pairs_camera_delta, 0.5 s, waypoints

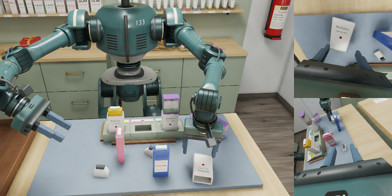R -239 95 694, 82 53 23, -10 52 -85, 43. L 169 173 791, 2 80 60, -98 -10 17, 80. Base. Camera 640, 0 -85 -52

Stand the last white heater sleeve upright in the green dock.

R: position x=+0 y=+0 z=+0 | L: position x=+0 y=+0 z=+0 rotation rx=+0.0 ry=+0.0 rz=-0.1 | base forward=+12 left=+0 turn_left=-0.1
